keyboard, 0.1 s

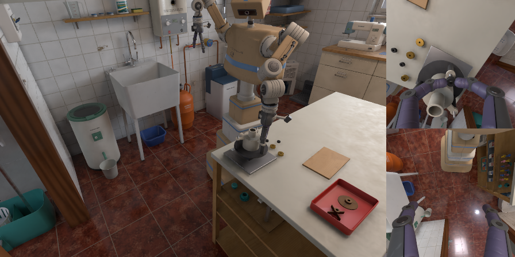R 20 314 1408, 0 100 0, 39 0 -92, 126, tips 0 -74 146, 0 74 147. L 280 558 742, 0 100 0, -45 0 -89, 12, tips 0 15 129, 0 -13 130. Base. Camera 702, -3 55 84, 100 5 0

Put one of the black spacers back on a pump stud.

L> f1 x12
